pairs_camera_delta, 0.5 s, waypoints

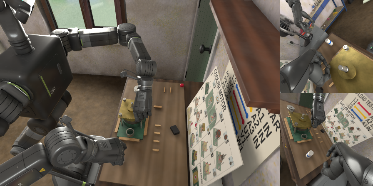R -93 222 606, 3 71 70, 89 -34 31, 9, tips 17 30 106, 18 65 108, 6 43 74, -10 40 66, -21 39 59. L 10 109 800, 15 73 67, 30 -68 67, 2, tips 18 -34 107, 18 -57 109, 6 -45 62, -10 -43 56, -22 -41 51. Base. Camera 744, -3 -71 -70

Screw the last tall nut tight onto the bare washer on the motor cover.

R: position x=+0 y=+0 z=+0 grip=+1 thumb thumb_x=+0 thumb_y=+0 thumb_z=+0 index index_x=+1 index_y=+1 index_z=+0 middle middle_x=+0 middle_y=+0 middle_z=+0 ring ring_x=+0 ring_y=+0 ring_z=+0 little little_x=+0 little_y=+0 little_z=+0 | L: position x=-5 y=+3 z=-1 rotation rx=+1.7 ry=+32.6 rz=+32.5 grip=-2 thumb thumb_x=+4 thumb_y=-26 thumb_z=-19 index index_x=+6 index_y=+26 index_z=-21 middle middle_x=+0 middle_y=+0 middle_z=+0 ring ring_x=+0 ring_y=+0 ring_z=+0 little little_x=+1 little_y=+1 little_z=+1 | base forward=+0 left=+0 turn_left=+0.0
